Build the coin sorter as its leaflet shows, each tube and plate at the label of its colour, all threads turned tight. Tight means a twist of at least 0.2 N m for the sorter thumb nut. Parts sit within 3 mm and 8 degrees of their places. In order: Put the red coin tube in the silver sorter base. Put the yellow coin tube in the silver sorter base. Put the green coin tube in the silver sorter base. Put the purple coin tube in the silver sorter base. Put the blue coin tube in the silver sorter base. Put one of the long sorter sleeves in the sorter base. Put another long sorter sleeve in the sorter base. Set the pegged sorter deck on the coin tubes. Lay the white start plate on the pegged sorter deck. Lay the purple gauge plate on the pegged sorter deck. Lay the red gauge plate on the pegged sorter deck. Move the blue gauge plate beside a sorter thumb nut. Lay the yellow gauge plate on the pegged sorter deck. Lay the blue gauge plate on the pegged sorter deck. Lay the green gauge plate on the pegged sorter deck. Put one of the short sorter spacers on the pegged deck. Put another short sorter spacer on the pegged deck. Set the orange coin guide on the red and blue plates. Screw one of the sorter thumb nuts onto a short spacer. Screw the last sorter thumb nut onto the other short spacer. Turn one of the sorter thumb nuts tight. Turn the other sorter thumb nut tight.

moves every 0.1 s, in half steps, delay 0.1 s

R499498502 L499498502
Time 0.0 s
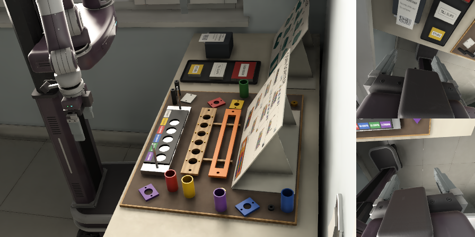C537 R403702519500600499489499401094e394593565 L485701712500600500488500401094e441591707

B501497499
B502488496
L498500499 B505475493
B507463490
B509453486
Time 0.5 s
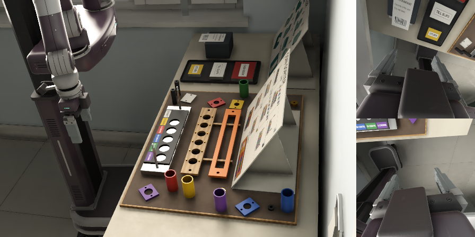C537 R402701513500600498487498401094e394593560 L487701705500600499487499401094e442591701

B510445484
B511439482
B511437481
B511436481
B511438482
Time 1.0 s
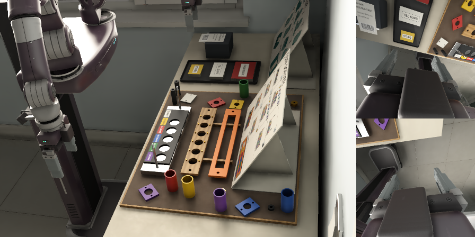C537 R394702478499600499481499402094e389593529 L491701665500600500480500402094e446591667

B511442483
B510450485
B508459488
B506470491
B503482495
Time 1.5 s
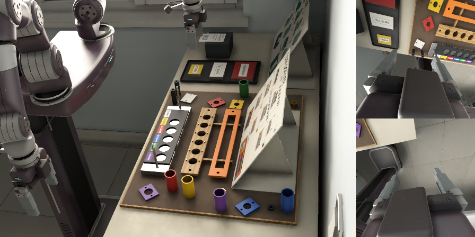C537 R386702449499600500476500403094e384593499 L493701630500600500475501403094e448591634

hold
hold
hold
hold
hold
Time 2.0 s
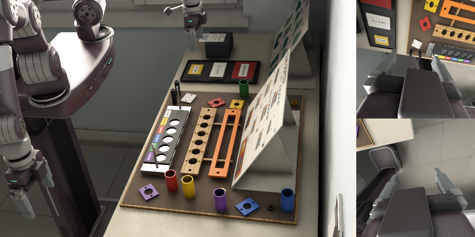C537 R385701448499600499475499403094e382593495 L493701629500600500475500403094e448591629

hold
hold
hold
hold
hold
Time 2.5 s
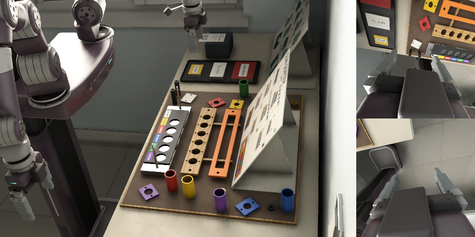C537 R385702447499600499475499403094e382593494 L493701628500600500475500403094e448591628

R499500502 L499500502
R499510502e500512500 L499510502e500512500
R499526502e500528500 L499526502e500528500
R499540502e501542498 L499542502e500542500
R499550502e501548496 L499550502e504548501
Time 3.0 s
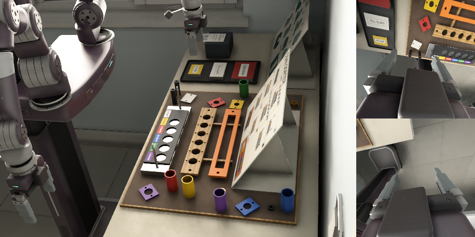C537 R385706447499600499475499403094e382596494 L493705628500600500475500403094e448594628

R499552502e501548496 L499552502e506548499
R499544502e499544497 L499546502e503544499
R499538502e500542500 L499540502e500540500
R499536502e499540502 L499536502e498540499
R499536502e501540503 L499536502e497540501
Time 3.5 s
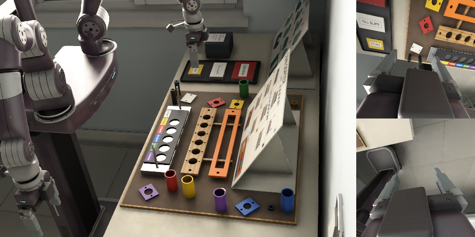C537 R385719447499600499475499403094e382608493 L493718628500600500475500403094e449606628

R499528502e500536507 L499528502e493536500
R499514502 Le493520500
L499502502
hold
hold
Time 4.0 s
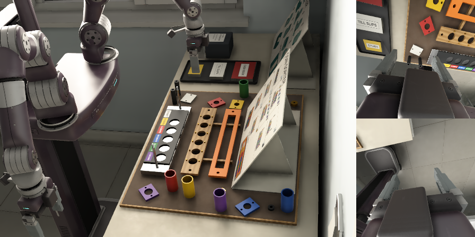C537 R385723447499600499475499403094e382615495 L493723628500600500475500403094e448613628

R499498502
R501498503
R508500510 L509504501
R522504520 L522508500
R547508537 L546518497500504500500
R567512554500498500460 L567528495500506500460
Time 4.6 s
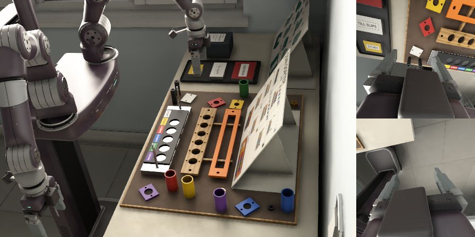C537 R387724449499600499475499403094e384615495 L495724627500600500475500403094e450614628

R580514563500496500500 L584534495500508500500
R584516568500494500500 L589536494498508499500
R585516571501494498500 L591538492499508497500
R584516568501494498500 L591538492499508497500
R584516568501494498500 L586534491499508497500
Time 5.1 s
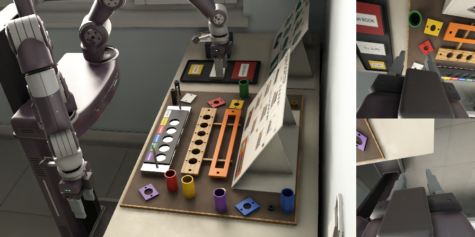C537 R408728465499600499478499402054e394613502 L517733625499600500468500405054e465629627

R584516568 L576530492499508497500
R586516569502496497500 L552524495
R584516568502494497500 L530518499
R584516568501494498500 L513508499
R585516566501494498500
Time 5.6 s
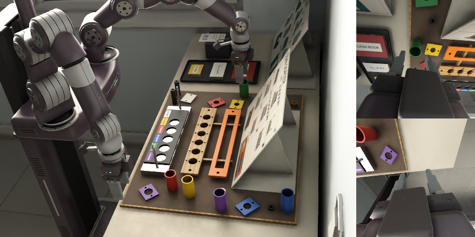C537 R431733483499600499483499401054e407615509 L533740624500600500463500407054e476645626

R587518567502494497500
R587518567502496497500 L497498501500500500500
R582516564501496498500
R577514558
R554512542
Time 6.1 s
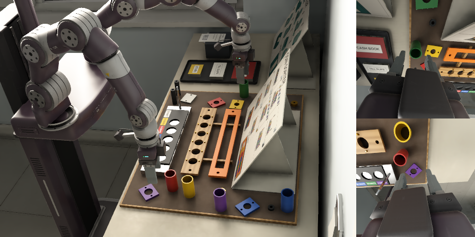C537 R454738500499600499487499401054e422621517 L534741624500600500463500407054e476645626

R531512526
R514506512 L498498499
hold
hold
L497498501
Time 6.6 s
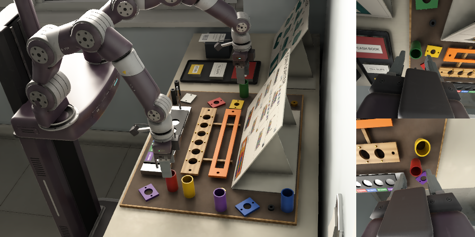C537 R463740507499600500488500401054e428624520 L534741624500600500463500407054e476646626

hold
hold
hold
R497498498 L497496501
hold
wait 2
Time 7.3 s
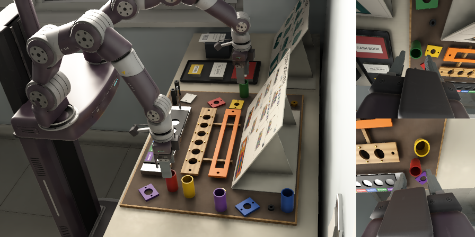C537 R462740506500600500488500401054e428624520 L534741624500600500463500407054e476645626

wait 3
R500508500
R500520500499498497500
R500534500
R500542500
R498538499
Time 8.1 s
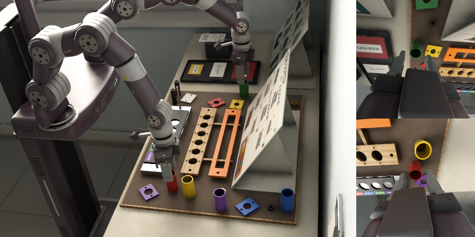C537 R463746506501600500489500401054e430627519 L534741624500600500463500407054e476645626

R498524499
R497510501
hold
hold
R497498501500500500477
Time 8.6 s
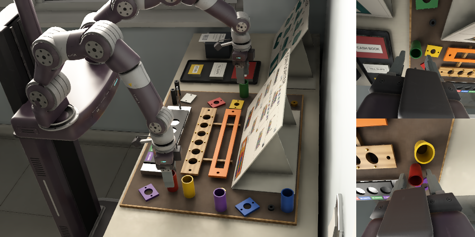C537 R463751506501600500489500401054e433631518 L534740624500600500463500407054e476645626

hold
hold
hold
hold
R499486502500500500495
R498474506
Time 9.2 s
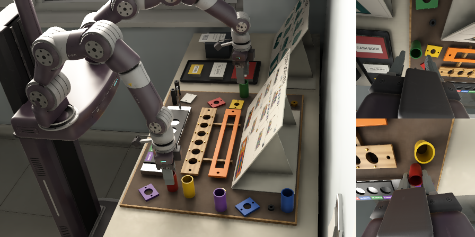C537 R463750506501600500489500401035e433631518 L534741624500600500463500407054e476645626

R498462523
R500458546500498500500
R499468572500496500500
R498480591500496500500
R497486600502494501500
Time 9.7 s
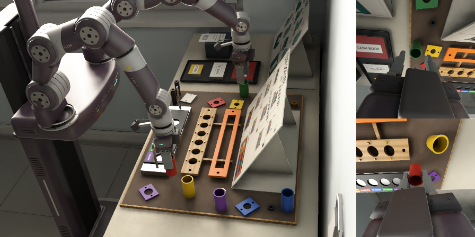C537 R463742518501600499490499400035e429624525 L534740624500600500463500407054e476645626

R496488601503494499500
R498488601503494499500
R498488601503494499500
R498488601503494499500
R497488603502492501500
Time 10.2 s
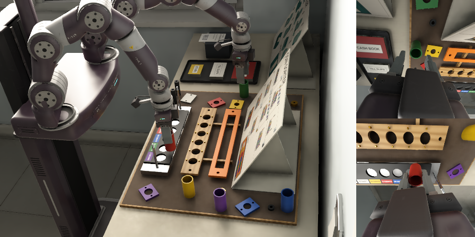C537 R463739545501600499496499400035e427621541 L534741624500600500463500407054e476645626

R497486600502492501500
R496490597503494499500
R498502581
R498514562502498501500
R499524536
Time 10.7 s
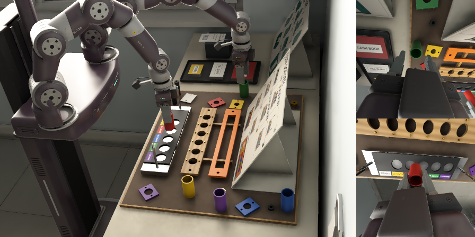C537 R463737569501600499501499400035e426622555 L534741624500600500463500407054e476645626

R498526513
R497516501
R498506499501500498500 L497496498
R498500499
hold
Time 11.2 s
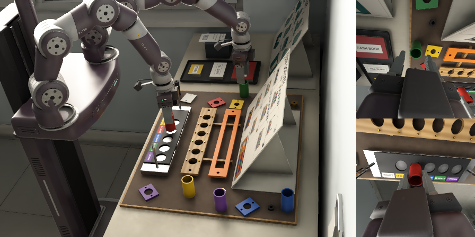C537 R463742573501600500501500400035e428626558 L534740624500600500463500407054e476645626

hold
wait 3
R498502499
R499506497
R499510497501500498500
R498512499
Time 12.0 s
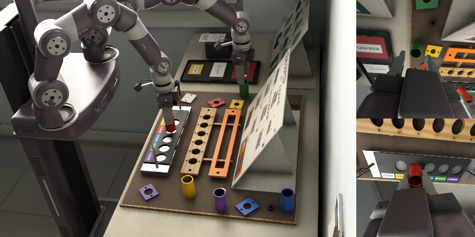C537 R463743573501600500501500400035e429626559 L534740624500600500463500407054e476645626

R497510501
R498508499
R498504499
hold
hold
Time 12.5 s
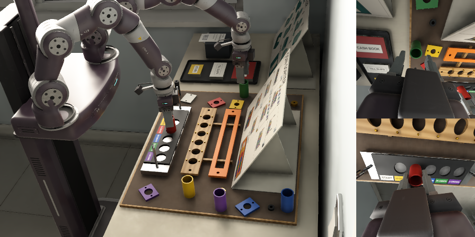C537 R463746573501600500501500400035e430628559 L534740624500600500463500407054e476645626

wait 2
R498498499500500500510
R498494499500500500508
R497482501
R498466499
R498442496
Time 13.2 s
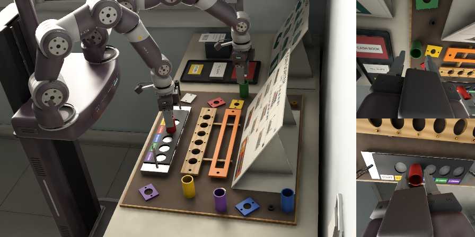C537 R463744573501600500501500400043e429627559 L534741624500600500463500407054e476645626

R500426490
R504438466
R509460441500496500511
R512486416500486500500
R515504401499478502500
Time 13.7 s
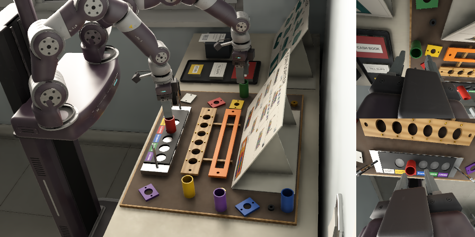C537 R465729564502600501504501400054e423617550 L534740624500600500463500407054e476645626

R515514394499472502500
R516516392498468499500
R516516392498466499500
R516516392497466501500
R516516392497466501500
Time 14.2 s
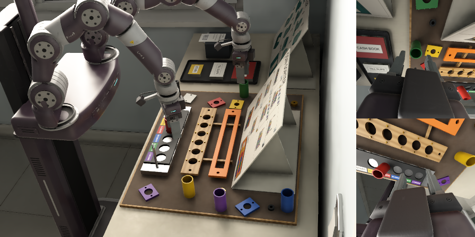C537 R469732539501600501528501404054e427619538 L534740624500600500463500407054e476645626

R516516392498466499500
R516514392498466499500
R517514395497468498500
R515514404497474498500
R512512416497482501500
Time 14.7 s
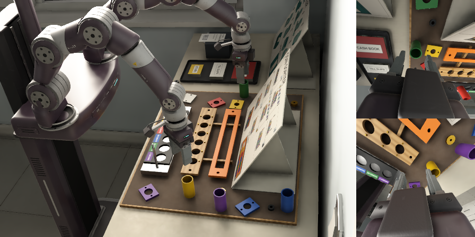C537 R474737511501600501555500417054e432625523 L534740624500600500463500407054e476645626

R508512442497490501500
R503512471
R498506489
R498500496
hold
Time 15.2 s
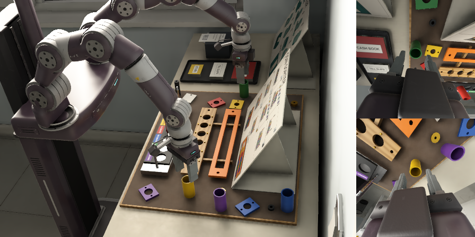C537 R476740498500600500562499422054e434629516 L534740624500600500463500407054e476645626

hold
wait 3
R497508501
R496522502
R496536502
R497544501
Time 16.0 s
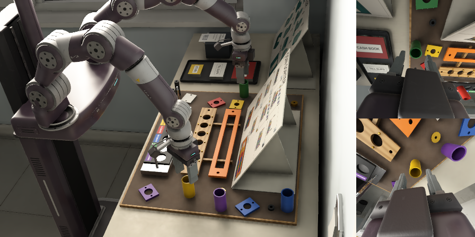C537 R476742498500600499562499422054e435631515 L534740624500600500463500407054e476645626

R497538501
R497526501
R497512501
hold
hold
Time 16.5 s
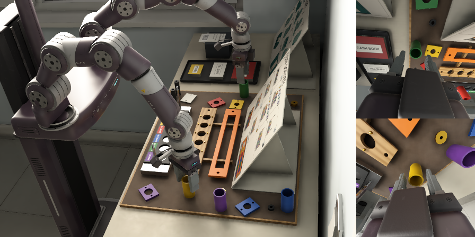C537 R476751498500600499562499422054e438637514 L534740624500600500463500407054e476645626

R497498501500500500477
hold
R500498500
hold
R497496501
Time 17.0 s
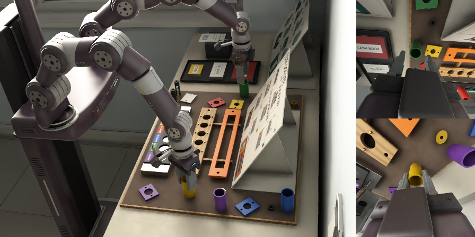C537 R476751498500600499562499422035e438637514 L534740624500600500463500407054e476645626

R497484501500500500495
R498472503
R496460517
R495456535
R491462562500498500500
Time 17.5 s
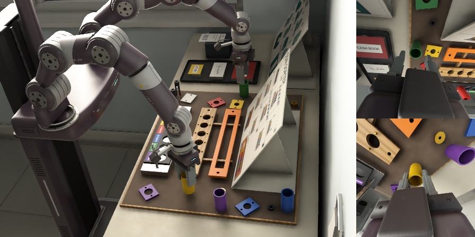C537 R476746500500600499562499422035e436633516 L534740624500600500463500407054e476645626

R489470587
R487474600502496501500
R486474602502494501500
R486474602503494499500
R486472602503494499500
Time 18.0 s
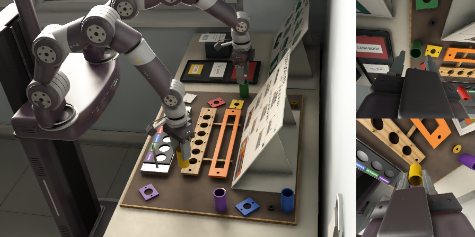C537 R473737522501600498564498424035e432624529 L534740624500600500463500407054e476645626

R486472602502494501500
R487474600502494501500
R488474601
R487474603503496499500
R487472603503494499500
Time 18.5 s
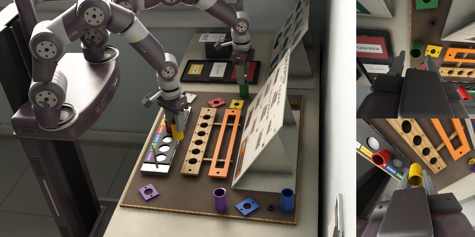C537 R470731549501600499568499427035e426619544 L534740624500600500463500407054e476645626

R486474602502494501500
R487476600502494501500
R489482597
R489506580503498499500
R492532560503498499500
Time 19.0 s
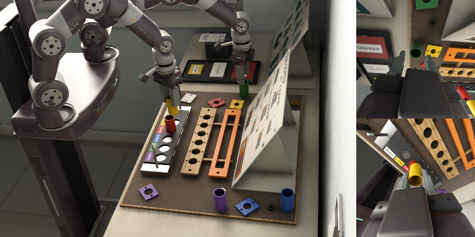C537 R467724576501600499571499430035e422617557 L534740624500600500463500407054e476645626

R494560533
R498576511
R499566502
R498544499
R498520499
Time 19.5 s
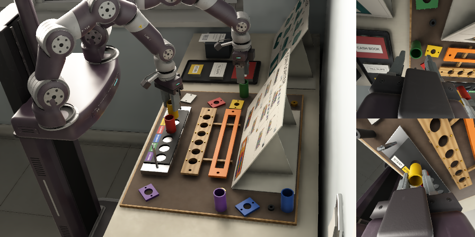C537 R466739584500600500572500430035e428627564 L534741624500600500463500407054e476645626

R497506498
hold
hold
hold
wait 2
R496502499 L498508499
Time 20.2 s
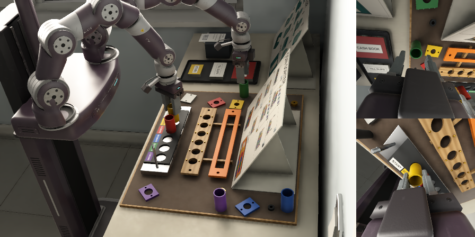C537 R466742584501600500572500430035e429628565 L534740624500600500463500407054e476645626

R496508499 L498520499
R497512498 L499532497
R497512498 L499540497
R497512498 L499534497
R498508499 L497522498501500498500
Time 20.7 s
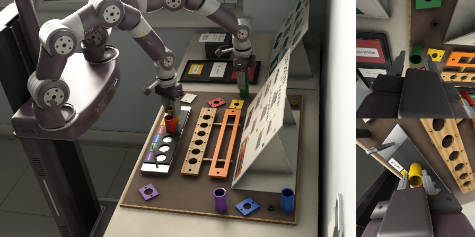C537 R466745584501600500572500430035e430630565 L534748624500600500463500407054e478650626

R498504499 L497510498
hold
L497498501
L497496501500500500477
hold
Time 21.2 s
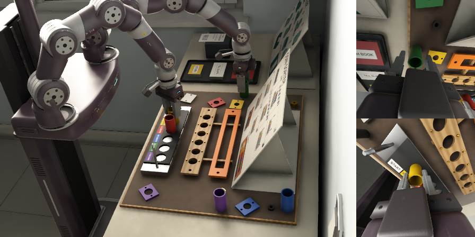C537 R466746584501600500572500430035e431631566 L534751624500600500463500407054e478652626

hold
hold
L498498499
L498498499500500500494
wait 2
R498498499500500500510
R497494501500500500508 L498496499
R497484501 L497484498
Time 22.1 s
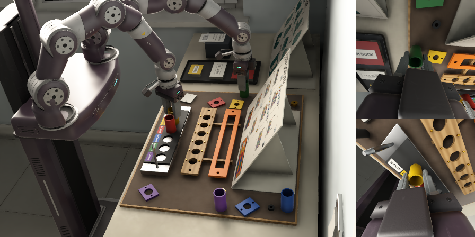C537 R466746584501600500572500430045e431631566 L534751624500600500463500407035e478652626

R498468499 L492470494
R498444496 L474460477
R500424490 L456460458
R507432468 L437470440
R516456445500500500511 L425482429500498500500
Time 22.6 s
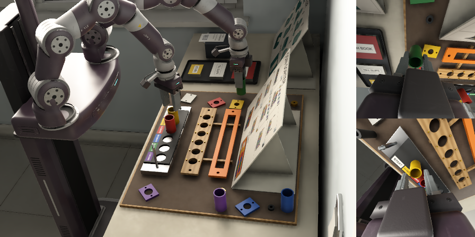C537 R466735584501600500572499430043e426624563 L530744619501600500463500407035e475644623

R524482419 L420490425500496500500
R529500406500502500500 L419490424499496502500
R531508400500504500500 L419490424499496502500
R531510400497504501500 L420490423499496502500
R531510400497504501500 L417490423499496502500
